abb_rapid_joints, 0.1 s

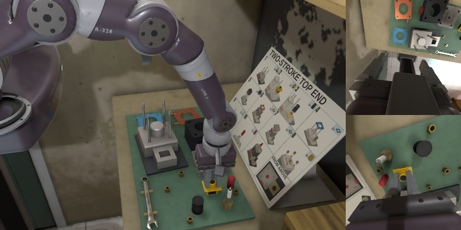R joints -2 61 30 61 0 27 -84, 513 -169 53, 0 0 -100, -100 7 0, 20. L joints -6 13 19 115 0 33 6, 384 156 300, 0 0 -100, 0 -100 0, 94. Torso joints 859. Base. Camera 291 -697 677, 17 80 -58, 98 -21 0
T_ROB_R: MoveAbsJ [-2.4,60.9,30.4,61.2,0.2,27.4,-83.6], vmax, fine, tool0;
T_ROB_R: g_MoveTo 19.9;
T_ROB_L: MoveAbsJ [-5.9,12.6,19.5,115.3,0.0,32.7,5.9], vmax, fine, tool0;
T_ROB_L: g_MoveTo 94.0;
Set_torso [859.1];
Set_base [0.0,0.0,0.0];

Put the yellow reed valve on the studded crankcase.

T_ROB_R: MoveAbsJ [-2.5,58.8,30.7,62.7,0.2,27.8,-83.5], vmax, fine, tool0;
T_ROB_R: g_MoveTo 15.0;
T_ROB_L: MoveAbsJ [-5.9,12.5,19.5,115.3,0.0,32.7,5.9], vmax, fine, tool0;
Set_base [-0.1,-0.1,0.0];
